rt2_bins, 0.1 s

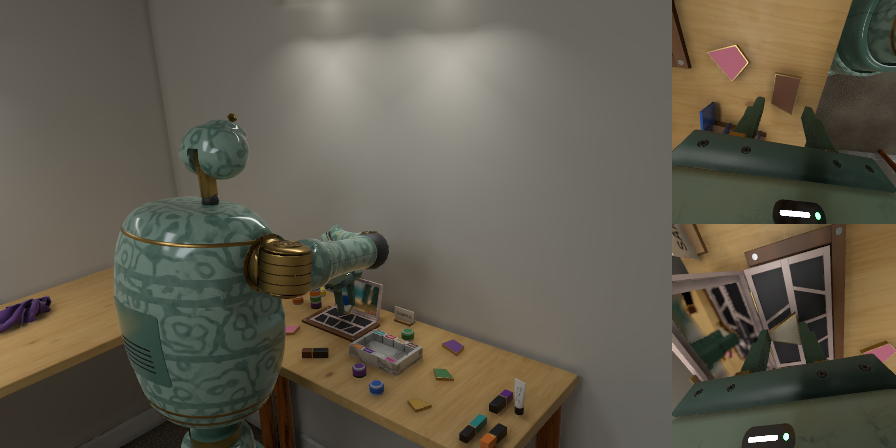R 522 34 52, 5 -5 -100, -100 0 -5, 40. L 288 167 56, 1 -1 -100, -100 9 -1, 53. Base. Camera -635 -1083 837, 68 67 -31, 68 -73 -7

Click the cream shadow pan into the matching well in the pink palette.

0 128 128 126 128 128 128 255 128 128 127 128 128 128 133 128 128 128
